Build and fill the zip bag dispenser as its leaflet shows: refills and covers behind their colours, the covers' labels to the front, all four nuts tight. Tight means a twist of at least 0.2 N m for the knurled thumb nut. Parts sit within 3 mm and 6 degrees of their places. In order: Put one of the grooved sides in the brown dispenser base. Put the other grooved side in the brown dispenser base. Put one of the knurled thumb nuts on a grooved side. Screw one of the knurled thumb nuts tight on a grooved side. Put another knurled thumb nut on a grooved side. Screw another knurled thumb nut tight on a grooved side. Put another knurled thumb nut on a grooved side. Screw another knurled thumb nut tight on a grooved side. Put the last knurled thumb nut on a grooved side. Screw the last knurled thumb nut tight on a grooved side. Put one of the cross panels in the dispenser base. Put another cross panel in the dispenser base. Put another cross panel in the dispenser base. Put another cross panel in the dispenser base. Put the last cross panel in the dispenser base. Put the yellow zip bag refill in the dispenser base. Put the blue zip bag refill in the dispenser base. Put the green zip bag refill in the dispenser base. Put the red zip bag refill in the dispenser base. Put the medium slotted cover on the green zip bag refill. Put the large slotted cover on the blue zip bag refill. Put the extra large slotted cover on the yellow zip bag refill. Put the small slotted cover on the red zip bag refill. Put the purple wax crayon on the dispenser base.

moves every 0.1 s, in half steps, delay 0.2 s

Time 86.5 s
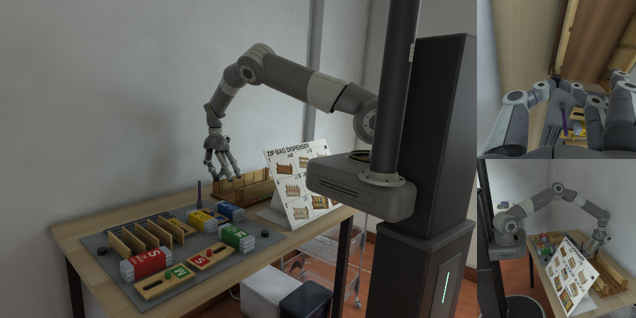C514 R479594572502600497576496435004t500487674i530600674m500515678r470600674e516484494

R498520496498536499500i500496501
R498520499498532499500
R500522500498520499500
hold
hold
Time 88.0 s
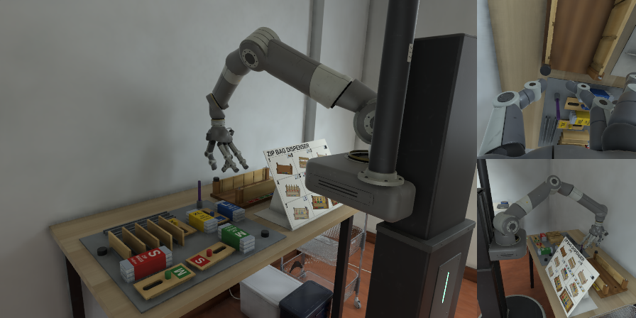C514 R484583562503600498589497455033t500471676i530624657m500527678r470621660e521468484

R537496432501392498500
R535498434500392497500
R534498435498392499500
R534500438498392499500
R533502439498392499500
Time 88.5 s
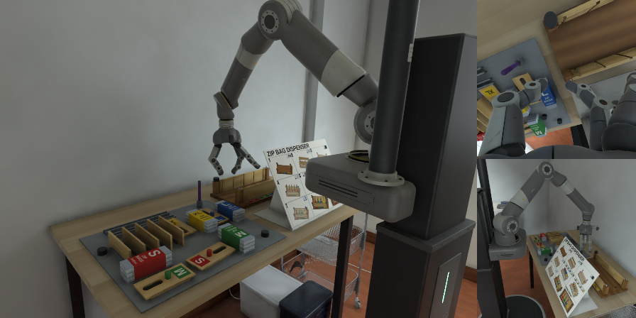C514 R494582543502600502584497554033t500471676i530625657m500527678r470622660e535449479

R530502440498392499500
R532504441497392500500
R534504442497392500500
R532506441498392499500
R531508443498394499500
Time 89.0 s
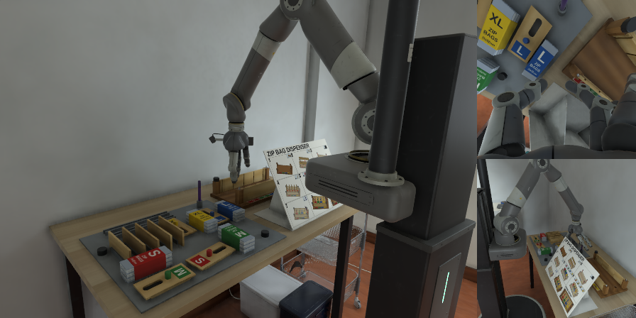C514 R503583526499600503494497600033t500471676i530625657m500527678r470622660e549439479

R531508443498394499500
R532508444498394499500
R532510441498392499500
R532514441498392499500
R531516443498392499500
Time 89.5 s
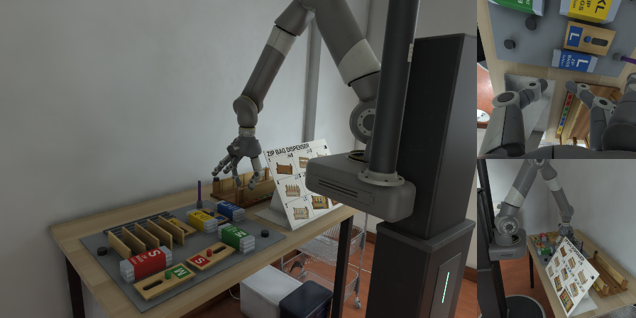C514 R511585510498600501411497545033t500471676i530625657m500527678r470622660e560434480

R531518443500392497500
R532520441500392497500
R532524438500394500500
R533530439500394500500
R531536443501392498500
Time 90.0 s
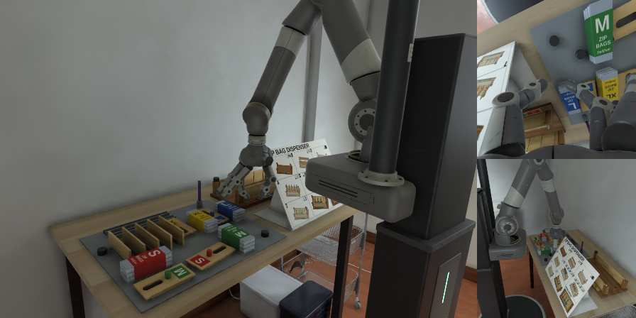C514 R520591494499600500416499446033t500471676i530625657m500527678r470622660e564433481

R519552448501392498500
R509562456500398500500
R513550472500420500500
R518528484500446500500
R513512493500472500500
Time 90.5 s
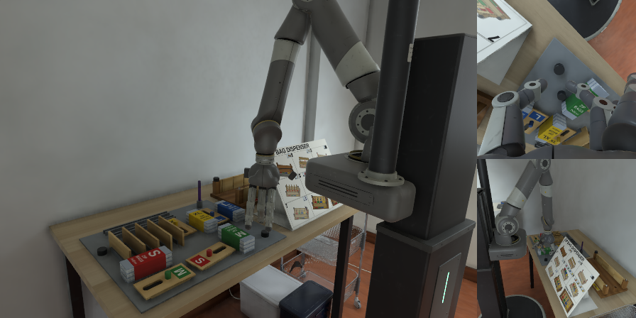C514 R525604481500600500497500400033t500471676i530625657m500527678r470622660e552439483

R505506497500488500500
hold
hold
hold
hold
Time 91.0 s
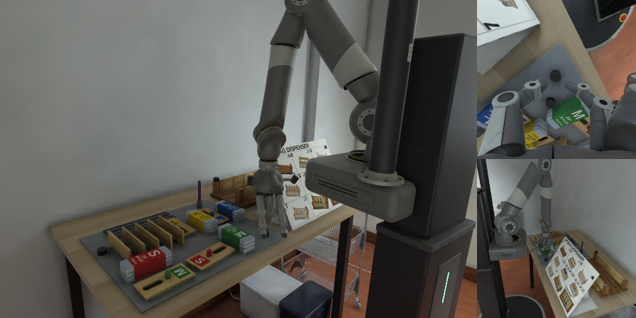C514 R527606480500600500511500401033t500471676i530625657m500527678r470622660e550440483

hold
hold
R502500501
hold
R502500501
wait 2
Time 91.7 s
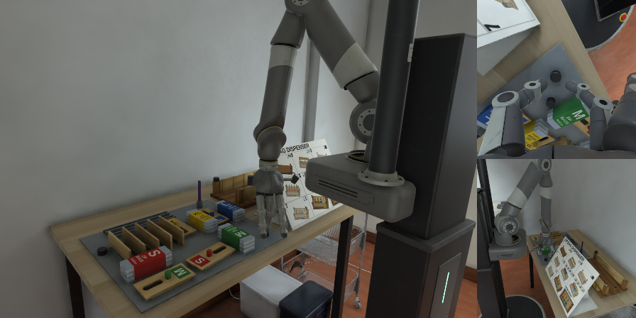C514 R527606480500600500511500401033t500471676i530625657m500527678r470622660e550440483

hold
R499518502
R499538502
R500542500501498498500
R500534500
R502520501
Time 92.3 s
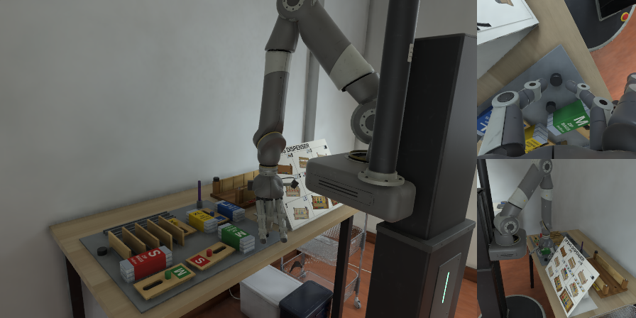C514 R527612480500600500511500401033t500471676i530625657m500527678r470622660e540445479

hold
hold
Rt500503500m500497500r500503497
Rt500504500m500496500
hold
